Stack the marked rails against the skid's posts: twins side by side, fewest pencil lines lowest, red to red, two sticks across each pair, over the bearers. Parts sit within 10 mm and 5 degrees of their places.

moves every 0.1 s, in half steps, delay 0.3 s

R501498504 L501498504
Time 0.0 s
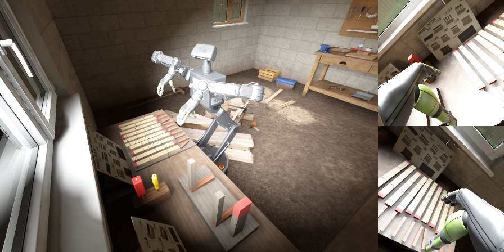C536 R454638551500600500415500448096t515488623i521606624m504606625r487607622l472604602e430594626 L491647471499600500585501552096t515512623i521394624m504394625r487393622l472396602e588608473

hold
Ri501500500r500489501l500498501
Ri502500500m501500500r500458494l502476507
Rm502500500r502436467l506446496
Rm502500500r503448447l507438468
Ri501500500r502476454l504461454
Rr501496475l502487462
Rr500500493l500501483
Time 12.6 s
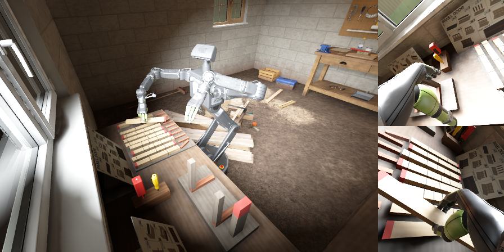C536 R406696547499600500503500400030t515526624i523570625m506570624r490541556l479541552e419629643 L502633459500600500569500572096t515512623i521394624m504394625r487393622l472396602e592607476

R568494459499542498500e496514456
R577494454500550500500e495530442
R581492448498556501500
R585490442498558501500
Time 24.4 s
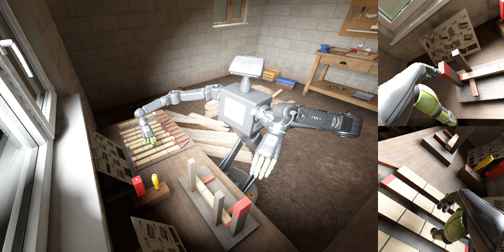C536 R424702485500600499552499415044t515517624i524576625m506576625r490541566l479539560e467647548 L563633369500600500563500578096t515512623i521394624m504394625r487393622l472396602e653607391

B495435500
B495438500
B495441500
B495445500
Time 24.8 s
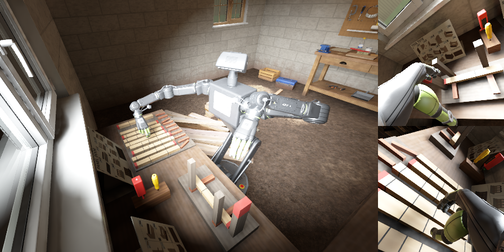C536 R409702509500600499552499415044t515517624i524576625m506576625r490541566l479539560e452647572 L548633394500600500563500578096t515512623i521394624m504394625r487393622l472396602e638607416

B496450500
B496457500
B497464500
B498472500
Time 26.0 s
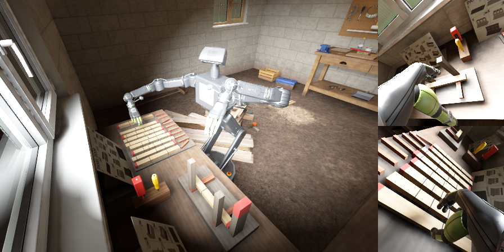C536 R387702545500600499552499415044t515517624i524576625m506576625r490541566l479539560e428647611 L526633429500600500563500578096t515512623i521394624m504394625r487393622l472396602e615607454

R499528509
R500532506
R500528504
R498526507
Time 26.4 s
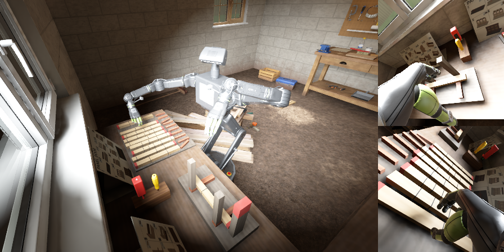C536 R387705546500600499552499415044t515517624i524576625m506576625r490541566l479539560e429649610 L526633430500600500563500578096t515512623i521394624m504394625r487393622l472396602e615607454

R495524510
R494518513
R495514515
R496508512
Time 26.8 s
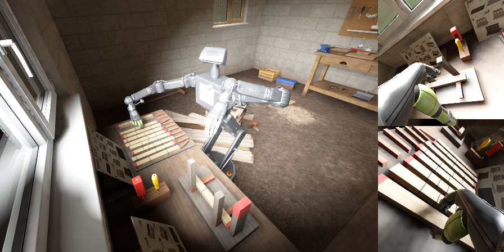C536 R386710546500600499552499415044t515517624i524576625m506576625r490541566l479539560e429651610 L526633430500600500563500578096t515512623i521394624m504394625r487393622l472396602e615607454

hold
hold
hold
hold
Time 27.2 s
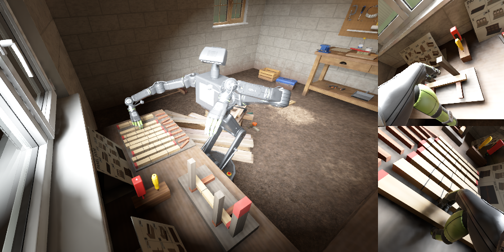C536 R385713549500600499552499415044t515517624i524576625m506577625r490541566l479539560e429653609 L526633430500600500563500578096t515512623i521394624m504394625r487393622l472396602e615607454

hold
R502496499
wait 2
R500498500
hold
Rt500506500i500495500m500495500
R503498501t500512500i500489500m500489500
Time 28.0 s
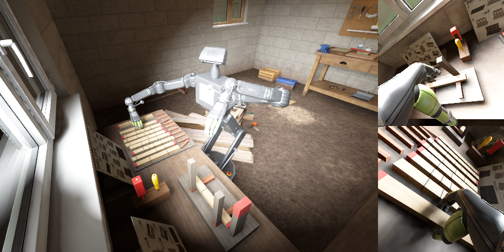C536 R385713548500600499552499415044t515517624i524576625m506576625r490541566l479539560e429653609 L526633430500600500563500578096t515512623i521394624m504394625r487393622l472396602e615607454

R503500501i500489500m500489500
Rt500502500i500500499m500500499
Rt502517495i499495498m500496497r500500498l500500498
Rt503533488i498488496m500489495r500500497
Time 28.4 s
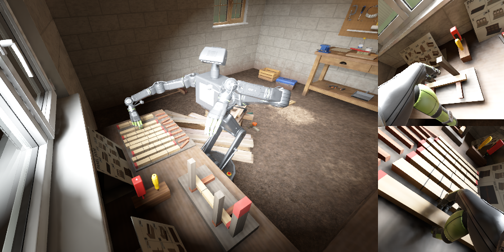C536 R385713548500600499552499415035t515522624i524572625m506572625r490541566l479539560e429653609 L526633430500600500563500578096t515512623i521394624m504394625r487393622l472396602e615607454

Rt504538483i498481494m499482493l501500497
Rt504536485r500500497l501501497
R503494501t504537484i497477493m499479492r500500497
R503468501r500500497l500500498
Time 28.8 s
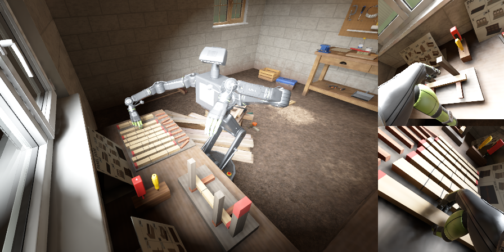C536 R385713548500600499552499415031t515525624i524571625m506571624r490541565l479539558e429653609 L526633430500600500563500578096t515512623i521394624m504394625r487393622l472396602e615607454

R502440499498502501500r500500497l500500498
R505426496498504501500t504538483i498479494l500500498
R514430492500506500500m500481493r500500497l500501498e498466522
R533450479500516500500
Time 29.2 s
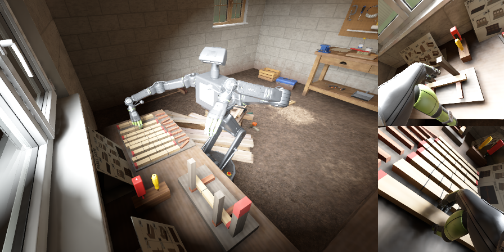C536 R385711548500600499552499415030t515526624i523570625m505570624r490541561l479540555e429652609 L526633430500600500563500578096t515512623i521394624m504394625r487393622l472396602e615607454

R553472465500526500500
R574488453500536500500i498478493r500501498l500501498
R589492442500544500500
R601492434499548498500e508486531
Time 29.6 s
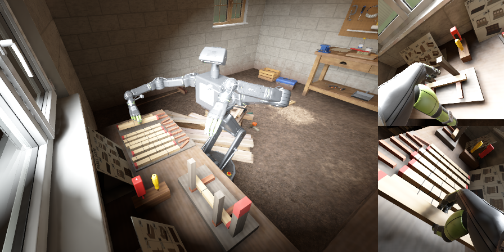C536 R390698545500600499544499410030t515526624i523570625m506571625r490540558l479540553e429646619 L526633430500600500563500578096t515512623i521394624m504394625r487393622l472396602e615607454

R604492430497548499500m499480492r499501499e501476513
R599492434497548499500e495478493
R598494437499546498500e493496475
R595490436499546498500e490512450
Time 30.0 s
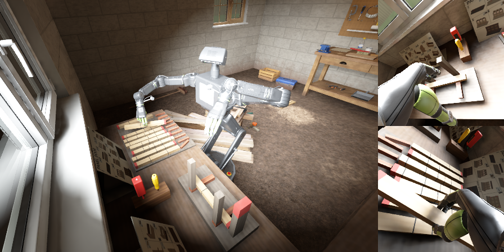C536 R409696532500600499513500401030t515526624i523570625m506571625r490541556l478541551e431643625 L526633430500600500563500578096t515512623i521394624m504394625r487393622l472396602e615607454

R594494437500548500500e488518434
R597494433500550500500
R600490432498552501500
R600490432498552501500
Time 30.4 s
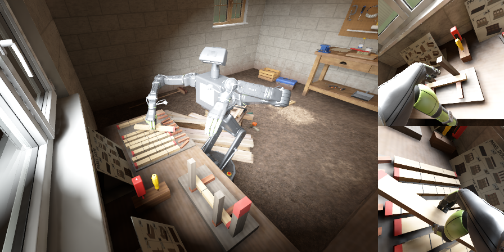C536 R430696518500600500479500402030t515526624i523570625m505570625r490542556l478541551e429644616 L526633430500600500563500578096t515512623i521394624m504394625r487393622l472396602e615607454

R598492433500550500500e515514355
R598492433500550500500e532510347
R594492437500548500500e547498349
R586494446500542500500e555494368
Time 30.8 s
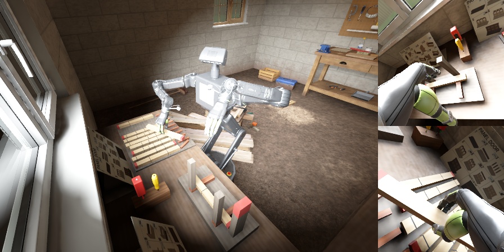C536 R452695503500600499445499417030t515526624i523570625m505570625r490542556l478541551e429648588 L526633430500600500563500578096t515512623i521394624m504394625r487393622l472396602e615607454

R569492457498536501500e556500395
R549494471498526501500e544502430
R532496482500516500500
R518496491
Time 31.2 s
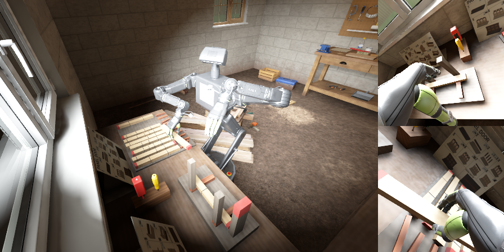C536 R471694490500600500421500439030t515526624i523570625m505570625r490542556l478541551e440648560 L526633429500600500563500578096t515512623i521394624m504394625r487393622l472396602e615607454

hold
hold
hold
hold
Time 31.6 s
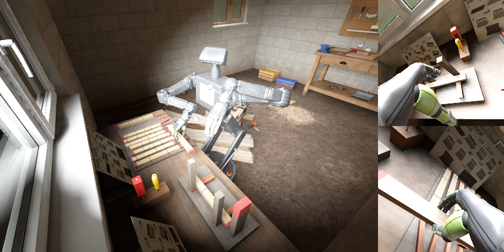C536 R477694486500600500415500448030t515526624i523570625m505570625r490542556l478541551e445648554 L526633430500600500563500578096t515512623i521394624m504394625r487393622l472396602e615606454

hold
R500498504
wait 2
R501496502500502500500
B500503500
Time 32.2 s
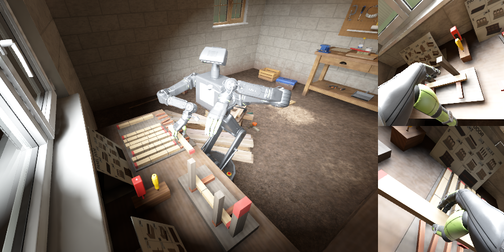C536 R477694486500600500415500448030t515526624i523570625m505570625r490542556l478541551e445648554 L526633429500600500563500578096t515512623i521394624m504394625r487393622l472396602e615607454

Rt503538484r500501500 B501508500
B501514500
B502520500
R502498499 B502527500
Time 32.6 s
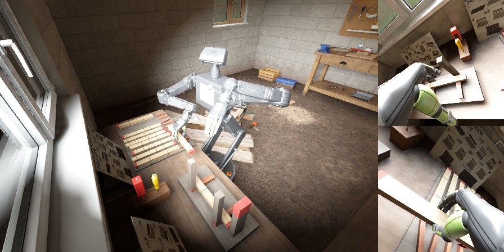C536 R477694486500600500414500448030t515526624i523570625m505570625r490542556l478541551e445648554 L526633430500600500563500578096t515512623i521394624m504394625r487393622l472396602e615607454

B503534500
B503539500
B504543500
B504547500
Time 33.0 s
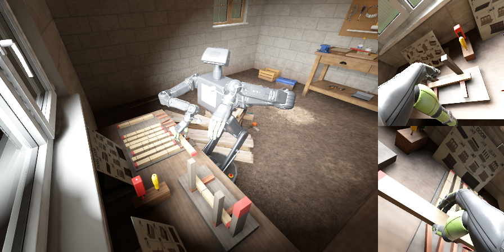C536 R482694477500600500414500448030t514526624i523570625m505570625r490543556l478541551e452648543 L531633421500600500563500578096t515512623i521394624m504394625r487393622l472396602e621607443

B504551500
B504554500
B505557500
B505559500
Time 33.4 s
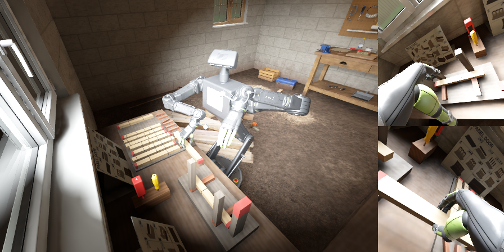C536 R491694463500600500414500448030t514526624i523570625m505570625r490543556l478541551e459648531 L540633406500600500563500578096t515512623i521394624m504394625r487393622l472396602e629607431

B505560500
B505560500
B505559500
B505557501
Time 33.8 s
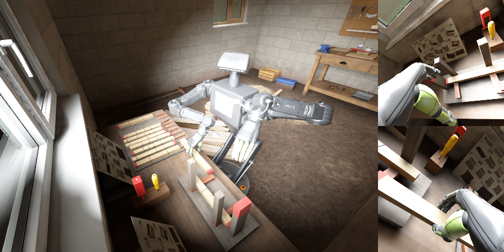C536 R504694442500600500414500448030t514526624i523570625m505570625r490543556l478541551e472648510 L553633385500600500563500578096t515512623i521394624m504394625r487393622l472396602e642607410

B505556501
B505553500
B504549500
B504545500
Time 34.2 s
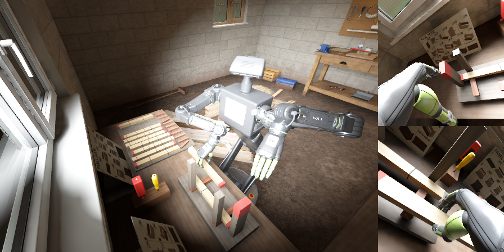C536 R519694417500600500414500448030t514526624i523570625m505570625r490543556l478541551e488648483 L569633361500600500563500578096t515512623i521394624m504394625r487393622l472396602e659606383

B504540500
B503534500
B502528500
B502522500
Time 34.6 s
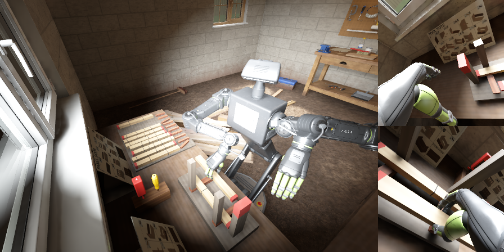C536 R529694401500600500414500448030t514526624i523570625m505570625r490543556l478541551e497648469 L579633344500600500563500578096t515512623i521394624m504394625r487393622l472396602e667606370

B501516500
B501510500
hold
hold
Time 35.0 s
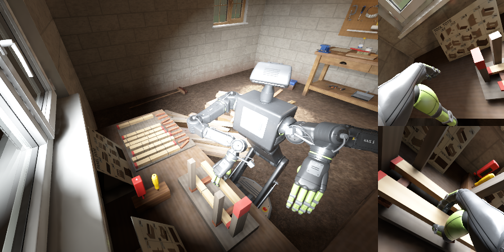C536 R536694390500600500414500448030t514526624i523570625m505570625r490543556l478541551e503648459 L585633333500600500563500578096t515512623i521394624m504394625r487393622l472396602e673606359

hold
hold
hold
R489506487
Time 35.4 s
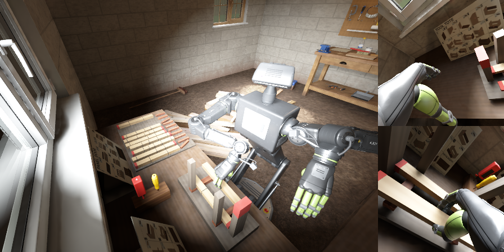C536 R537694388500600500414500448030t514526624i523570625m505570625r490543556l478541551e504648456 L586633331500600500563500578096t515512623i521394624m504394625r487393622l472396602e675606356

R476516475
R477522479
R488520490
R495518498
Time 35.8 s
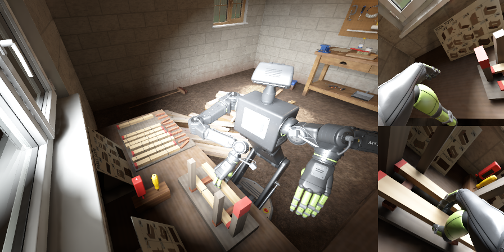C536 R535695386500600500414500448030t514526624i523570625m505570625r490543556l478541551e505649456 L587633331500600500563500578096t515512623i521394624m504394625r487393622l472396602e675607356

R500516500
hold
R501504504
hold
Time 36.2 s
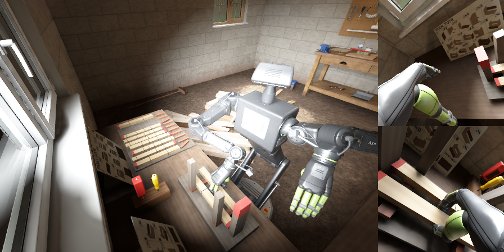C536 R532700383500600500414500448030t514526624i523570625m505570625r490543556l478541551e505651456 L586633331500600500563500578096t515512623i521394624m504394625r487393622l472396602e675607356

hold
Rt502529489i499484495m500485494
Rt500510498i500494499m500495499
R500502504t500499500i500501500m500501500
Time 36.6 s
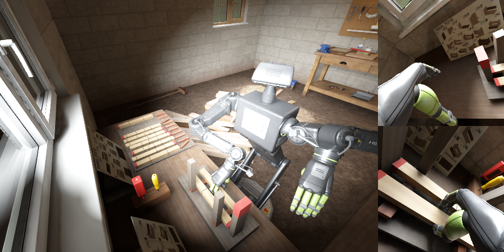C536 R533700383500600500414499448030t514526624i523570625m505570625r490543556l478541551e505651456 L586633331500600500563500578096t515512623i521394624m504394625r487393622l472396602e675607356

Rt500497500i500504500m500503500
Rt500496500i499506500m500505500
R501500504499500503500t501494500i500506500m500506500r500499502l500500503
R504490505489500517500t501495500i500502500m501504500r500498506l500499503
R507480506481500533500t501498500i501499500m501501500r500499504l501498506
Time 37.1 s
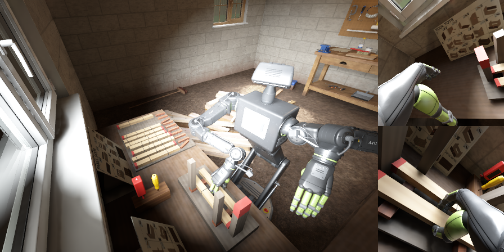C536 R532701383500600500414500448035t514522624i523573625m505573625r490543556l478541551e505651456 L586633331500600500563500578096t515512623i521394624m504394625r487393622l472396602e675606356

R507480506476500539500t500501500m501498500r500499503l500499504e512484481
R503488503479500534500r500500502l500500503e513500484
R490492495485500523500t500501500i500499500l500500502
R477496490494500513500r500500502
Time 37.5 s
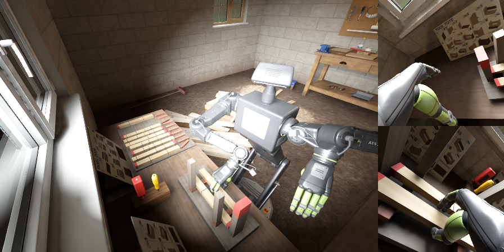C536 R533698383480597488417477450043t515518624i524575625m506576625r490541561l478540556e507650454 L586633331500600500563500578096t515512623i521394624m504394625r487393622l472396602e675607356

R469498486498500505500r500500502
R469498486r500500502l501500501
R477498490t500502500r500500502
R488498496l501500501
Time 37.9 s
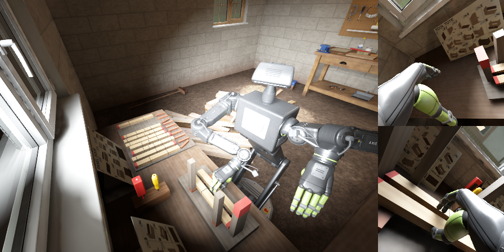C536 R529697381469593482420464452042t515518624i524574625m507575625r490541563l478540558e508650453 L586633331500600500563500578096t515512623i521394624m504394625r487393622l472396602e675606356

R496498500
Rt501502500r500499501
Rt501503500
hold
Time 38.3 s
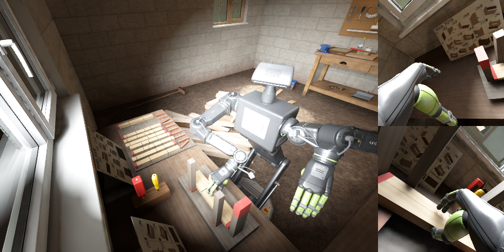C536 R525697378469593482420464452042t515518624i524574625m507575625r490541565l479539559e507650454 L586633331500600500563500578096t515512623i521394624m504394625r487393622l472396602e675606356

R504496505t500501500i500495500m500496500
R519484516500506500500
R534472532499510498500m500496500
R529462553499514496500i500495500m500496500
R505458569499516496500t500499500m500496500e484484515
R464458580498520494500m500496500e466454534
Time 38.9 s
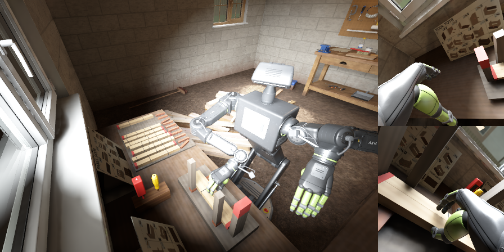C536 R526696380469593482419464453038t515519624i524571625m506572625r490540566l479539559e507650454 L586633331500600500563500578096t515512623i521394624m504394625r487393622l472396602e675606356

R429460583500522494500t501512498i499497499m500496499r500500499e451434557
R409462582500524494500t500506500i500499500m500498500r500501500e447416574 Le499504498
R404464579500524494500t500505500e458398580
R406464579500524494500t499502501i501501501e467394587
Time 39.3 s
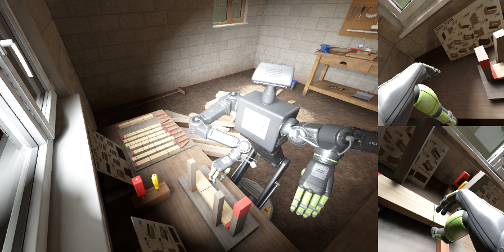C536 R527688393470594484413466463034t515518624i524566625m506567625r490540566l479539559e503646457 L587633331500600500563500578096t515512623i521394624m504394625r487393622l472396602e675606356

R407464581500524494500t501513497i499494498m500494498r500500499l500500499e474424595
R409468582498524494500t500503500i500501500m500500501r500499500l500499500e475462604
R409476588500526494500i500501500m500501501e479484608
R413480591499526492500r500500501l500500501e487494608
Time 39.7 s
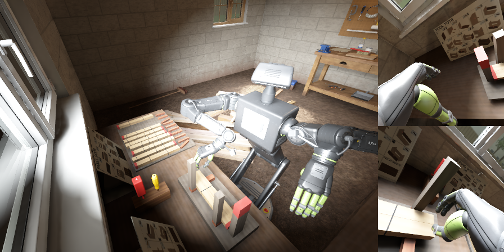C536 R507681410472595489407470479025t515525624i524565625m506566625r490541566l479539559e493625475 L586633331500600500563500578096t515512623i521394624m504394625r487393622l472396602e675607356

R416486594499528492500e493504605
R420494599498530494500t500499500m500501500e499508605
R423500602498530494500t500499500e507510602
R430504604499530492500e513514596
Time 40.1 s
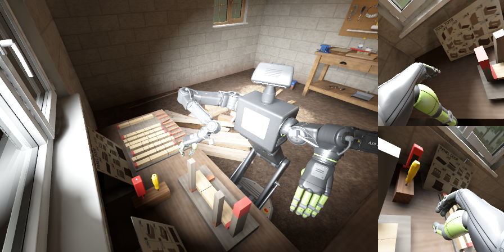C536 R487675428476597492403475498021t515529624i524565625m506565625r490540566l479539559e489620499 L586633331500600500563500578096t515512623i521394624m504394625r487393622l472396602e675607356

R432510607499532492500e518516592
R436518608499534492500e521520582
R439522611497534493500e525522578
R445526613499534492500e528522575
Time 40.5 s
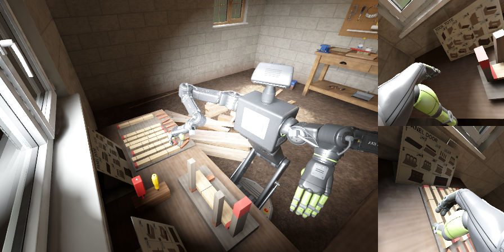C536 R469676452481598496404482522023t515528624i524565625m507566625r490540566l479539560e491623526 L586633332500600500563500578096t515512623i521394624m504394625r487393622l472396602e675607356

R448528612499532492500e529524566
R452528610499532492500e530520557
R453528612498532494500e531520553
R454526616498528494500e535518553
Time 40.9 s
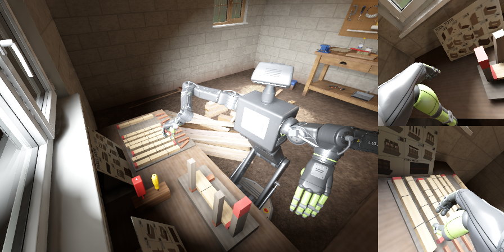C536 R457680473486599499411488544023t515528624i524565625m507566625r490540566l479539560e495627539 L586633332500600500563500578096t515512623i521394624m504394625r487393622l472396602e675607356

R457524617498526494500
R461522617500524494500
R463520617500522496500
R466518618499520496500
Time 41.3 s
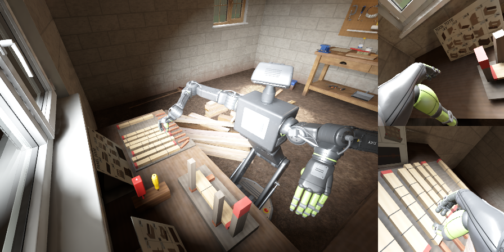C536 R446687498492600500422494563023t515528624i524565625m507566625r490540566l479539560e502631551 L586633332500600500563500578096t515512623i521394624m504394625r487393622l472396602e675607356

R471518620499518496500
R475516621501514497500
R478514622501512497500
R480510621499510498500
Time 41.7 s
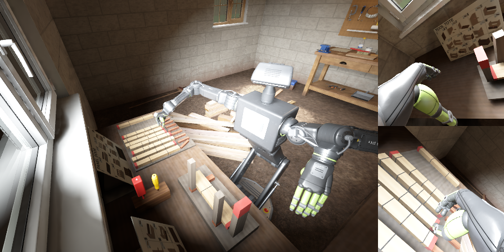C536 R438692523496600499434498575023t515528624i524565625m507566625r490540566l479539560e509635560 L586633332500600500563500578096t515512623i521394624m504394625r487393622l472396602e675607356

R483508624500508500500
R485508623502506499500
R484510622502506499500
R485516613500506500500
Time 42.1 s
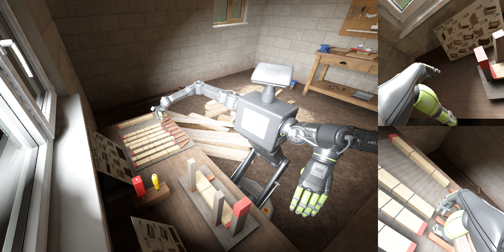C536 R432696553499600499442501581023t515528624i524565625m507566625r490540566l479539560e517637566 L586633332500600500563500578096t515512623i521394624m504394625r487393622l472396602e675607356

R487522601500506500500
R491526566500504500500
R496526529503504501500
R498516507503502501500
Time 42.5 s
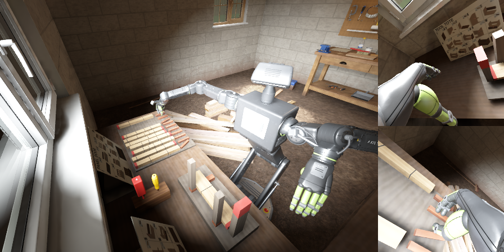C536 R428699576500600499445501584023t515528624i524565625m507566625r490540566l479539560e518638567 L586633332500600500563500578096t515512623i521394624m504394625r487393622l472396602e675607356

hold
R500498496
hold
hold
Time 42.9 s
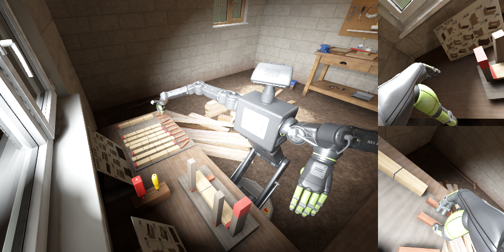C536 R427704586500600499448501585023t515528624i524565625m507566625r490540566l479539560e515638565 L586633332500600500563500578096t515512623i521394624m504394625r487393622l472396602e675607356

hold
hold
R502496495
hold
hold
